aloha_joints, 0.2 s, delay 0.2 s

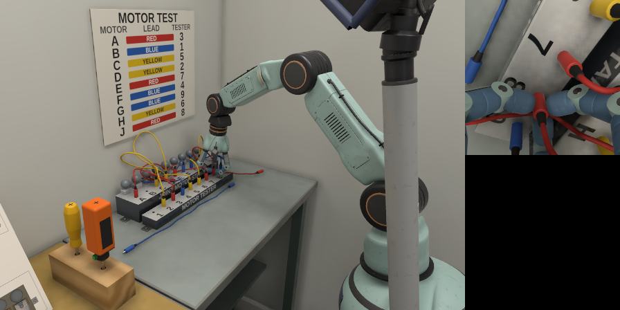R joints 13 29 81 5 53 -17, 566 -128 48, 12 0 -99, 99 1 12, 11, tips 0 -16 133, 10 6 133, -11 7 134. Torso joints 136. Base. Camera -106 853 587, 48 -79 -37, -85 -53 3
[0.234, 0.503, 1.410, 0.094, 0.918, -0.290, 0.08, 0.000, -0.016, 0.133, 0.010, 0.006, 0.133, -0.011, 0.007, 0.134, 0.136, 0.000, 0.000, 0.000]

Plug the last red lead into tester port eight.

[0.233, 0.504, 1.412, 0.093, 0.916, -0.290, 0.00, 0.000, 0.003, 0.120, -0.010, -0.006, 0.113, 0.011, -0.006, 0.112, 0.136, 0.000, 0.000, 0.000]
